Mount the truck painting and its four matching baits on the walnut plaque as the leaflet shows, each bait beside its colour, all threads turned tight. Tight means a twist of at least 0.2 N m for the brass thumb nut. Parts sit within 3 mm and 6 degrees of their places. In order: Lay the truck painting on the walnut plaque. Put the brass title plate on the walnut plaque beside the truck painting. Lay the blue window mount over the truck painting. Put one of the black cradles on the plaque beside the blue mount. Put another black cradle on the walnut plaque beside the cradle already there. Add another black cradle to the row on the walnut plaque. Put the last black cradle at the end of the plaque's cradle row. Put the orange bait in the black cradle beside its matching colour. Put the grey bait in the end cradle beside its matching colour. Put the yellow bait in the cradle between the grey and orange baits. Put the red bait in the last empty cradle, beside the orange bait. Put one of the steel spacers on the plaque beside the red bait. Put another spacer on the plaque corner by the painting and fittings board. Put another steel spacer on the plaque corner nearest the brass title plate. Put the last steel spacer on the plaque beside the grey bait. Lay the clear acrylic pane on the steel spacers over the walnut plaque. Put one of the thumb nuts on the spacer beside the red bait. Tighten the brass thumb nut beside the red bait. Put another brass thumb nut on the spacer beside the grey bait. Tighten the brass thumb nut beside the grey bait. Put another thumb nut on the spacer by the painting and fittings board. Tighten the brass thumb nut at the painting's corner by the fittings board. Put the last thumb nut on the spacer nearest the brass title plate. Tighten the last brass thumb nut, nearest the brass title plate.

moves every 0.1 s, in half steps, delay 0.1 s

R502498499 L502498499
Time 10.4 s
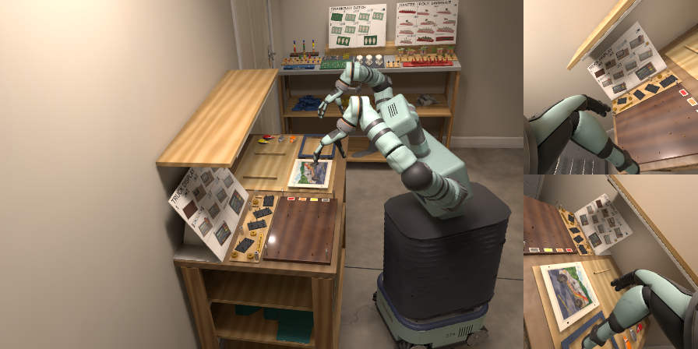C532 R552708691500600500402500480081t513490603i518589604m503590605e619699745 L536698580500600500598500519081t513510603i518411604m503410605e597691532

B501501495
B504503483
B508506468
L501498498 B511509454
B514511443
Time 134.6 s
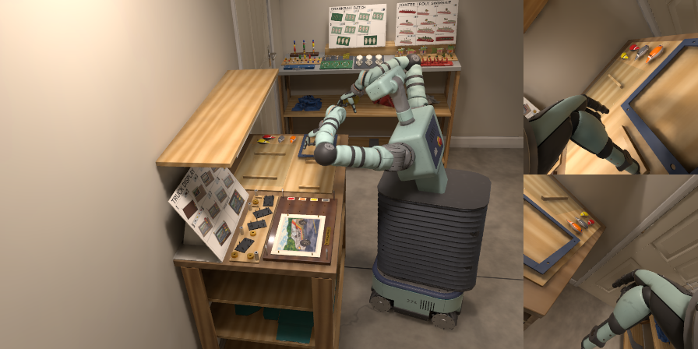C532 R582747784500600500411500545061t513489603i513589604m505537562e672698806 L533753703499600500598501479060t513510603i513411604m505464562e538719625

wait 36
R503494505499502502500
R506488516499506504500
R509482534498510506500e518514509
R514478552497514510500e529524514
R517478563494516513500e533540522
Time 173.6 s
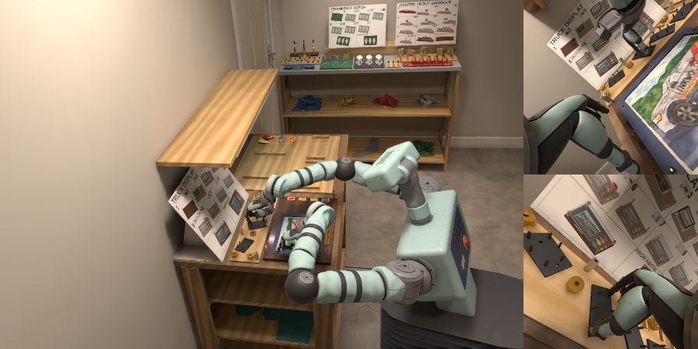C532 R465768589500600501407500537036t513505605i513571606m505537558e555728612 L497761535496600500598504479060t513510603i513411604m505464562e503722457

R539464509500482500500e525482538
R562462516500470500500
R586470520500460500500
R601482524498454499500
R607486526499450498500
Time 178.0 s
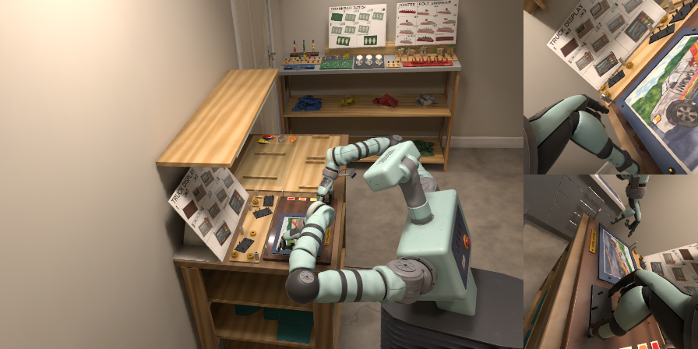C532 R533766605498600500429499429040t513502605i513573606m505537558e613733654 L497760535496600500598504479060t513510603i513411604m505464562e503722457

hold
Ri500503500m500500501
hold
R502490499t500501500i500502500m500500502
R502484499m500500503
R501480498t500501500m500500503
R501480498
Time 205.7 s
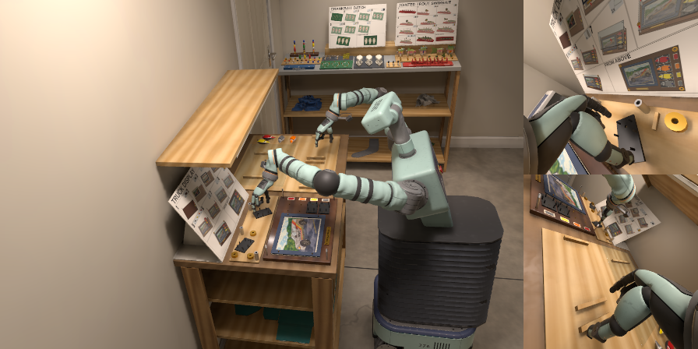C532 R544747701500600500408500461042t513502605i512576606m505537562e620720757 L470764608500600500569500572043t512498604i513422606m505463562e532713565

L499524496
L501518496
L503508497
hold
L502498499
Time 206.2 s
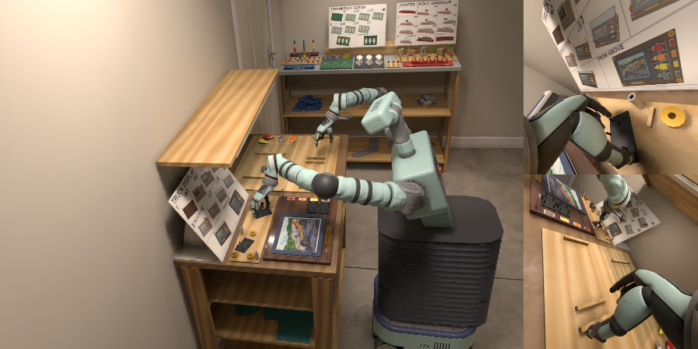C532 R544747701500600500408500461042t513502605i512576606m505537562e620720757 L469768608500600500570500572043t512498604i513422606m505463562e532715565

hold
hold
L504498499
L504498499501500498500
L502498499
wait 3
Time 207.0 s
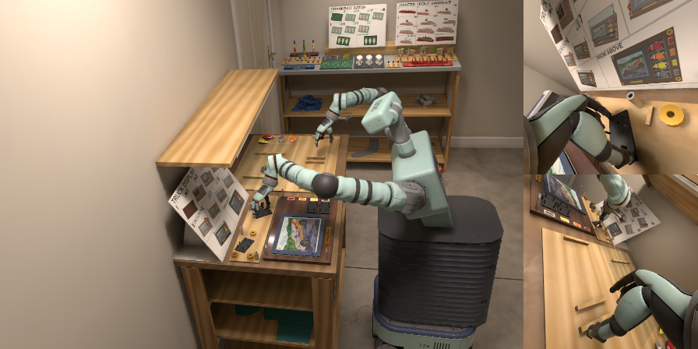C532 R544747701500600500408500461042t513502605i512576606m505537562e620720757 L470769608501600500570500572043t512498604i513422606m505463562e532715565

hold
L503496497
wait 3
Lt500496500i500504500
hold
Lt500496500i500504500
Lt500496500i500504500
Lt500499500i500502500
Lt500497500i500504500m500500498
Lm500500497
Lt500496500i500504500
Lt501496500m500500497
hold
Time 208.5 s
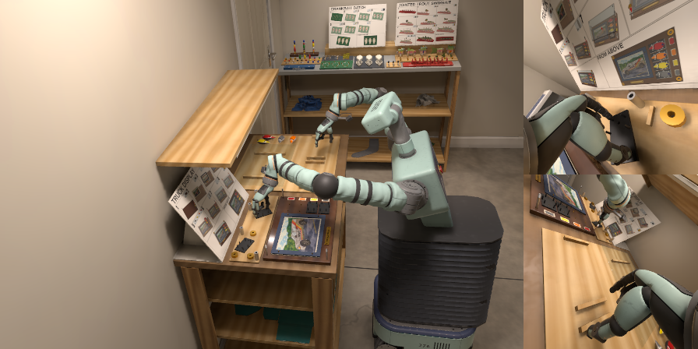C532 R544747701500600500408500461042t513502605i512576606m505537562e620720757 L470768608501600500570500572035t512493604i512428605m505463560e532715565

Li501504500m500500498
L503492497t500496500i501505500
L505478497500504500500
L513466499500514500500
L523462500500530500500
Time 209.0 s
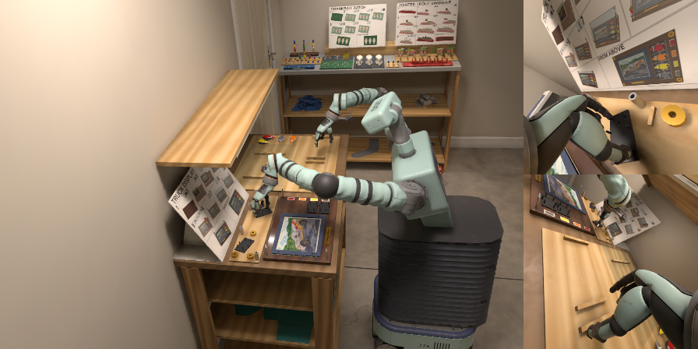C532 R544747701500600500408500461042t513502605i512576606m505537562e620720757 L470766608501600500572500570035t513493605i513429605m505463557e533713563

L531466500500544500500
L535478500502554501500
L539486501500560500500
L541490501500562500500
L541492501501564498500
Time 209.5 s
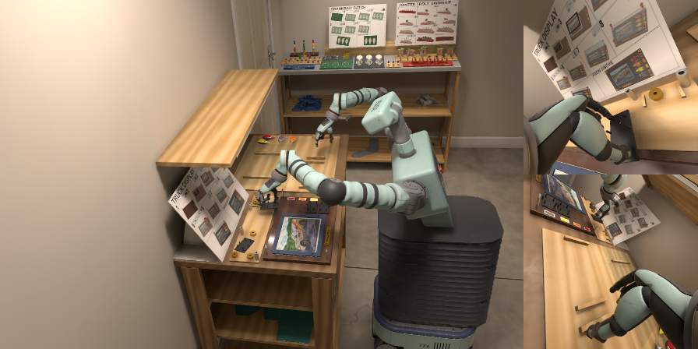C532 R544747701500600500408500461042t513502605i512576606m505537562e620720757 L479760609500600499596501529034t513493605i513429605m505463557e537714546

L541492501501564498500
L542492499501562498500
L541492501501564498500
L543492502502564499500
L543494502502562499500
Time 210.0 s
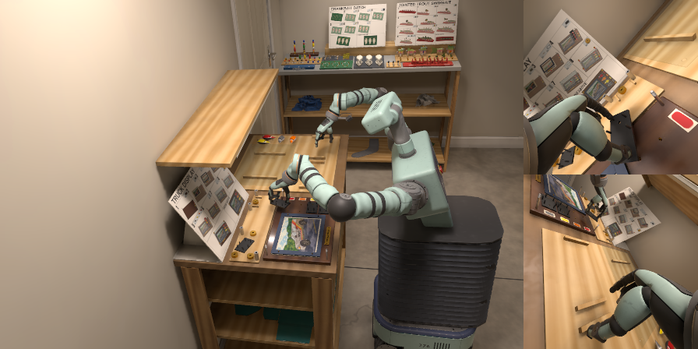C532 R544747701500600500408500461042t513502605i512576606m505537562e620720757 L490758609499600499595500468034t513493605i513429605m505463557e543719531

L541492501501564498500
L541492501501564498500
L541492503501562498500e511510482
L539494503501558498500e505508489
L535496502501554498500
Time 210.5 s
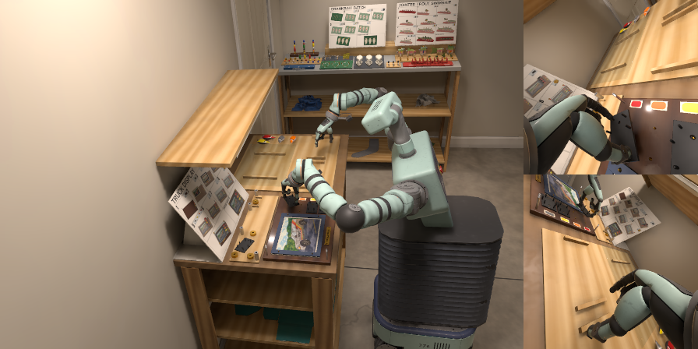C532 R544747701500600500408500461042t513502605i512576606m505537562e620720757 L502757610499600499560500420034t513493605i513429605m505463557e547722525

L530500502501548498500
L526510503501540498500
L520520502501532498500
L515524500501522498500
L509522498501510498500
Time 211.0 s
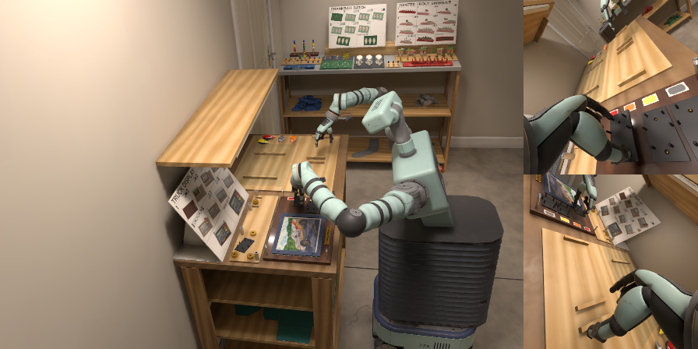C532 R544747701500600500408500461042t513502605i512576606m505537562e620720757 L508760611499600500525500403034t513493605i513429605m505463557e546726523

L506514500500504500500
L504506499
hold
hold
hold
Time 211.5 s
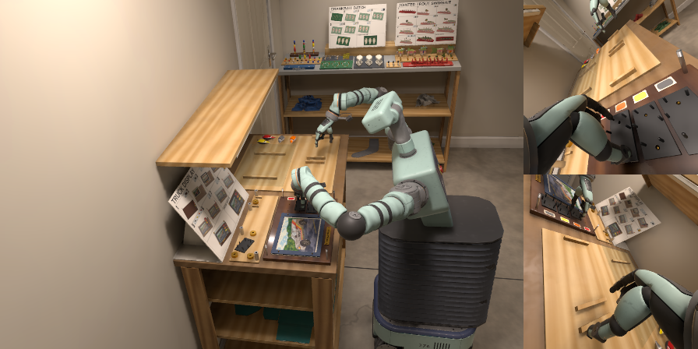C532 R544747701500600500408500461042t513502605i512576606m505537562e620720757 L509763611500600500522500402034t513493605i513429605m505463557e546727523

hold
L500500500499498498500
L498506501499496498500
L498508501
L500506500
L502504499
L502504499
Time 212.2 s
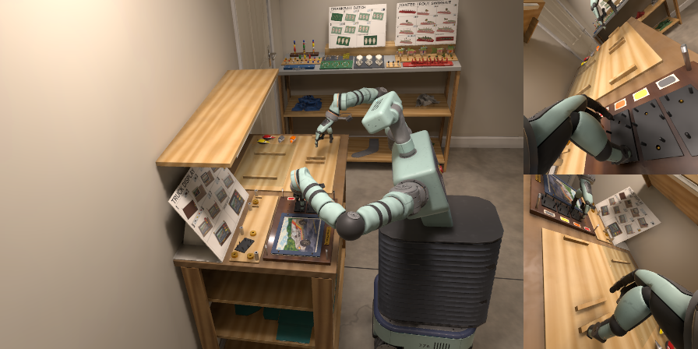C532 R544747701500600500408500461042t513502605i512576606m505537562e620720757 L508765611501600499524499403034t513493605i513429605m505463557e546728524

L502502499
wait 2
Lt501497500i500503500
Lt500499500i500501500
Lt500501500i500499500
Lt500501500i500498500
Lt500502500i500498500
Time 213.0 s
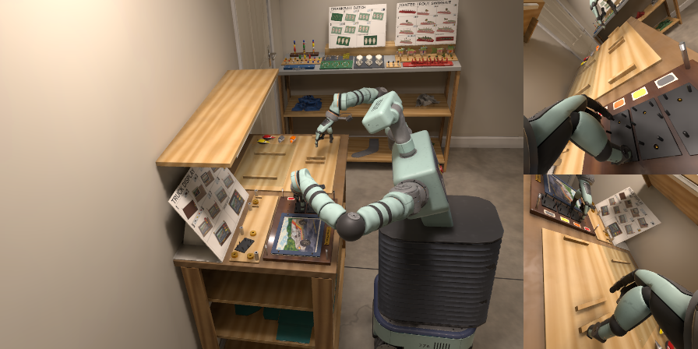C532 R544747701500600500408500461042t513502605i512576606m505537562e620720757 L509766611501600499524499403039t513496605i513426605m505463557e546728523

Lt500503500i500497500
Lt500503500i500497500
Li500497500
hold
L502492499
L502484499
L502480501m500500501
L502480501m500500503
L502484499m500500504
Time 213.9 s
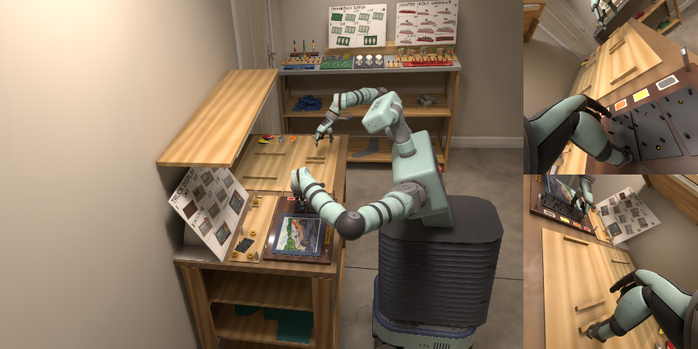C532 R544747701500600500408500461042t513502605i512576606m505537562e620720757 L509763611501600499524499403041t513497605i513424605m505463558e546727524

L502488499
L501492498m500500502
hold
hold
L495488495500490500500t500502500i500499500
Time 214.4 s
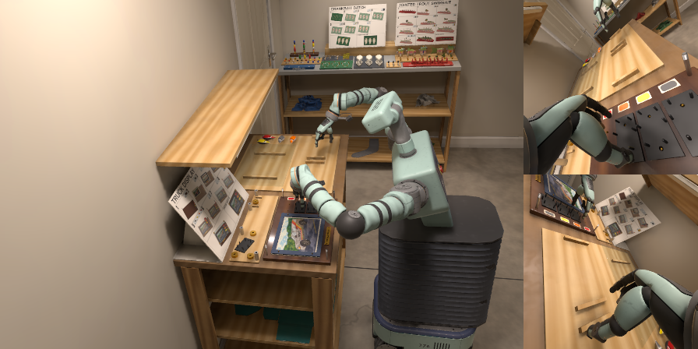C532 R544747701500600500408500461042t513502605i512576606m505537562e620720757 L509762611501600499524499403041t513497604i513424605m505463562e546727524

L489478487500478500500
L479480478500466500500t500501500
L471486471500454500500
L465492463499446502500
L460494459499440502500
